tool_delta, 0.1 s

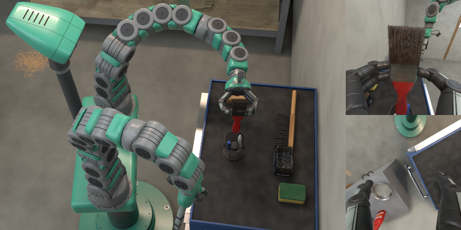R -24 1476 681, 0 100 0, 57 0 82, 126, tips 0 -75 146, 12 74 147, -12 74 147. L 155 1425 1015, -5 9 -99, -100 -2 5, 45, tips 0 32 130, 12 -30 131, -12 -30 131. Camera 2661, -4 81 58, 100 5 0

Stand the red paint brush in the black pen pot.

R500500500 L497503497504501500485t500485494i500513496m500513496
